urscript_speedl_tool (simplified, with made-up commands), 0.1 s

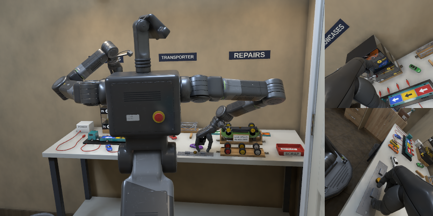R 184 642 1512, -3 100 0, -98 -3 18, 16, tips 14 25 124, 15 70 126, 7 43 72, -10 41 64, -21 40 58. L -258 304 1730, 0 100 0, -5 0 -100, 96, tips 15 12 123, 21 -106 124, 4 -106 125, -13 -107 122, -28 -104 102. Base. Camera 669, -1 26 97, 100 5 0

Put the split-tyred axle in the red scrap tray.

right: speedl(in_tool([0.002, -0.001, -0.137, 0.00, 0.00, 0.00]), a=5)
right: rq_move(211)
right: set_thumb([0.000, 0.000, 0.000])
right: set_index([0.000, 0.000, 0.000])
right: set_middle([0.001, -0.001, 0.013])
right: set_ring([0.000, 0.000, 0.000])
right: set_little([-0.006, 0.009, 0.000])
left: speedl(in_tool([0.000, 0.000, 0.000, 0.00, 0.00, 0.00]), a=5)
left: rq_move(0)
left: set_thumb([0.000, 0.000, 0.000])
left: set_index([0.000, 0.000, 0.000])
left: set_middle([0.000, 0.000, 0.000])
left: set_ring([0.000, 0.000, 0.000])
left: set_little([0.000, 0.000, 0.000])
set_base([0.000, 0.000, 0.00])
